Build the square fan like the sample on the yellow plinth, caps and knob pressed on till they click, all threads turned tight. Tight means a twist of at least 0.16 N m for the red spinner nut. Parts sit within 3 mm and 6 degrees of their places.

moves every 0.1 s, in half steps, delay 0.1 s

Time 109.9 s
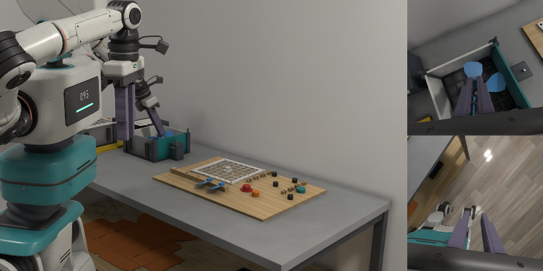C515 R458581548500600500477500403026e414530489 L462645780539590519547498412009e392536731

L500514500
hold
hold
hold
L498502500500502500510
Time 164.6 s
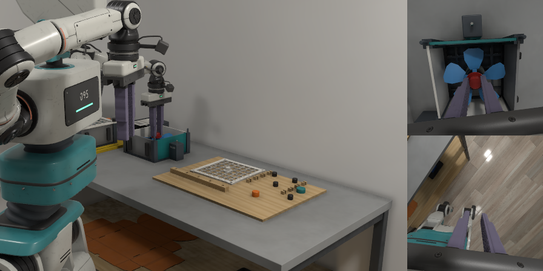C515 R458581548500600500477500403026e413529490 L457645777500600501423500437025e393564740

L500504502500610500500e496508499
L500504500500612500500
L500504500500612500500
L500504500500610500500e498506500
L500504500500604500500
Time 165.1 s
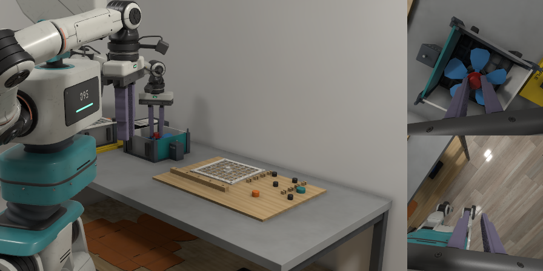C515 R458581548500600500477500403026e413529490 L457645778500600500406500533026e393566740

L500502502500570500500
L500502500500534500500
L500502500500514500500
hold
hold
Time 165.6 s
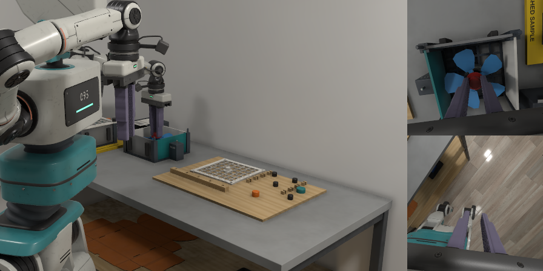C515 R458581548500600500477500403026e413529490 L457645778500600500429500570025e392566740

L500502500500502500511
hold
hold
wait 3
L500498500
L500486500
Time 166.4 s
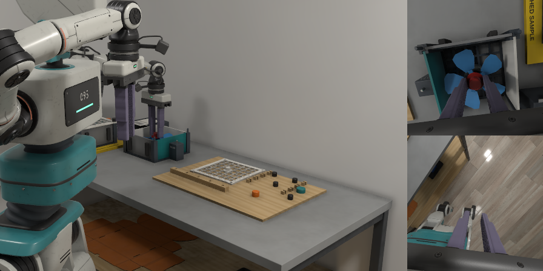C515 R458581548500600500477500403026e413529490 L457646777500600500429500571036e392566740

L500472502e496502499
L500456500
L505444495
L519452475
L538468450
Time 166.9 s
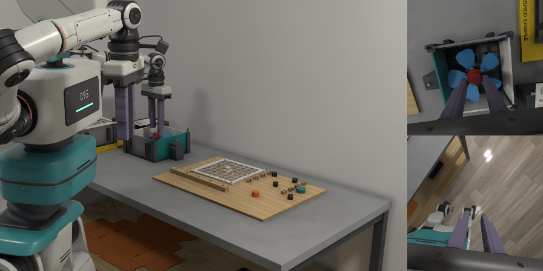C515 R458581548500600500477500403026e413529490 L457635777501600500429500570036e392564740

L556482425500502500500
L568492409e535506510
Re502504498 L573500402e545510512
L577504400498502500500e553510512
L575508400
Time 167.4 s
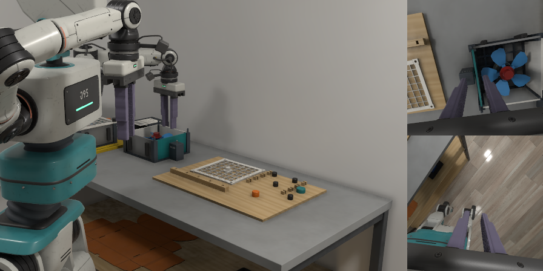C515 R458581548500600500477500403026e414529489 L474632754500600501430500571036e402565742

L575508400498502500500
L573512400
L573512400500502500500
L573512400500502500500
L575514402
